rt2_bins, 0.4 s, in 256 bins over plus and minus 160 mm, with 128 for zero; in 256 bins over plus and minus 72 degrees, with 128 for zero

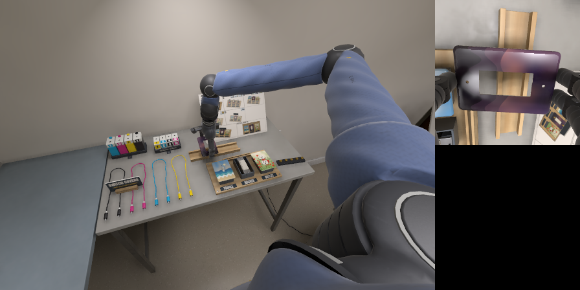R 761 -384 977, 22 -5 -97, 94 -25 23, 123, tips 0 -76 177, 15 70 178, -15 70 178. Base. Head -32 43. Camera 128 -52 1644, 62 -38 -69, -53 -85 0

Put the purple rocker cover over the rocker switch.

0 59 80 136 124 124 128 75 128 128 128 128 128 128 128 128 128 128 128 128 128 128
